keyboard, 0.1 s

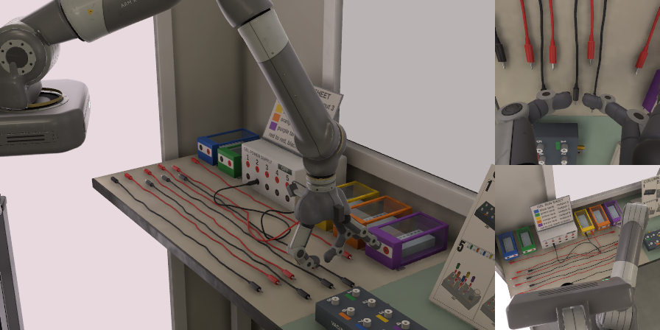R 146 762 1382, 3 100 2, 83 -4 55, 15, tips 0 -21 158, 30 124 157, 0 17 160, -30 125 156. Base. Camera 1590, -1 36 93, 100 1 0

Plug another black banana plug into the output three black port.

> f8
